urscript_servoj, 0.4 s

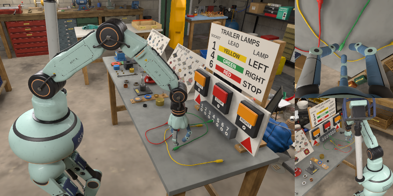R joints 6 42 89 0 38 49, 564 -64 874, 8 -2 -100, 56 -82 6, 30, tips 0 -23 147, 20 12 146, -20 12 147. Torso joints 288. Base. Camera 430 -835 1545, -2 87 -50, 100 2 1
servoj([0.1049, 0.7297, 1.5456, 0.0057, 0.6630, 0.8631])
rq_move(201)
set_thumb([0.000, -0.023, 0.147])
set_index([0.020, 0.012, 0.146])
set_middle([-0.020, 0.012, 0.147])
set_torso([0.288])
set_base([0.000, 0.000, 0.0000])

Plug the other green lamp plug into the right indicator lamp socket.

servoj([0.1151, 0.7822, 1.4668, 0.0244, 0.7656, 0.8573])
rq_move(200)
set_thumb([0.000, -0.023, 0.146])
set_index([0.021, 0.012, 0.146])
set_middle([-0.021, 0.012, 0.146])
set_base([0.000, 0.000, -0.0001])
